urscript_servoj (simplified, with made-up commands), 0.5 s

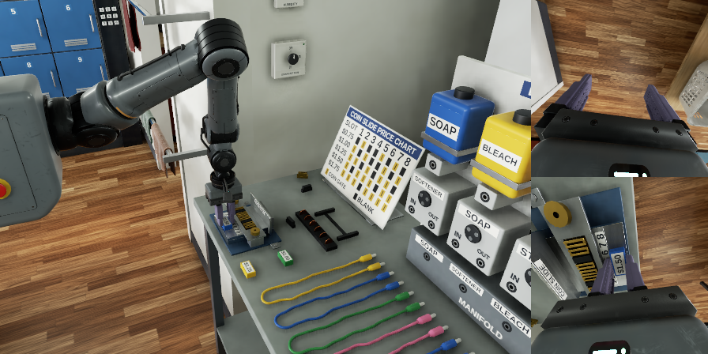R joints 39 133 -98 133 -33 -3 84, 60 -540 51, 0 0 -100, -3 100 0, 24. L joints 33 -12 -13 73 -9 -108 25, 579 58 33, 0 0 -100, 0 100 0, 94. Torso joints 557. Base. Camera -916 -289 786, 80 -31 -51, -37 -93 -1
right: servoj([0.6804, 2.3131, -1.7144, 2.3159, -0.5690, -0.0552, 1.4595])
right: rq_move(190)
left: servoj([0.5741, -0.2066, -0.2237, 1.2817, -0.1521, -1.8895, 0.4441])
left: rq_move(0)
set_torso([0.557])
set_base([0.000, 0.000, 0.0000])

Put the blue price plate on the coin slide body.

right: servoj([0.6837, 2.2873, -1.7345, 2.3025, -0.5539, -0.0724, 1.4570])
right: rq_move(255)
set_base([0.000, 0.000, 0.0003])
